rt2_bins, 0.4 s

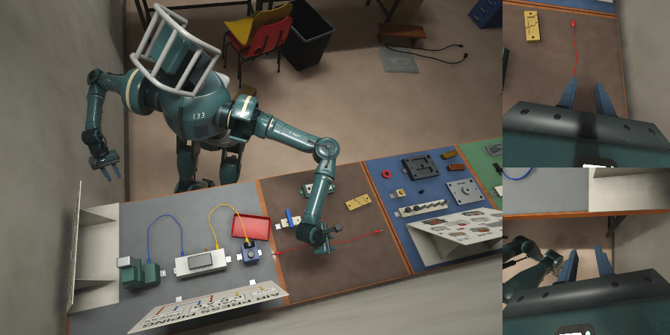R 320 -316 62, 39 32 -86, 64 -76 1, 32. L 353 663 163, -19 61 -77, 95 30 0, 32. Base. Camera 671 373 1223, -45 -8 -89, -28 96 5

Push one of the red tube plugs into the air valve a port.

0 128 128 128 128 128 128 182 128 128 128 128 128 128 180 106 177 143
